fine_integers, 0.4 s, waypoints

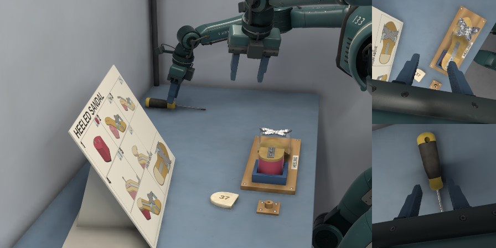R 674 -141 43, 27 0 -96, 4 -100 1, 46. L 364 270 269, 19 -28 -94, -95 -30 -10, 52. Base. Camera 160 1526 683, 25 -89 -39, -96 -26 -2
67354,-14057,4313,31039,582,4334,4592,36436,26961,26935,23888,-17904,4907,5240,0,0,0

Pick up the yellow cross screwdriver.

68099,-14351,1605,31037,590,4342,4592,36431,26956,26943,23886,-17907,4910,5240,-12,20,1
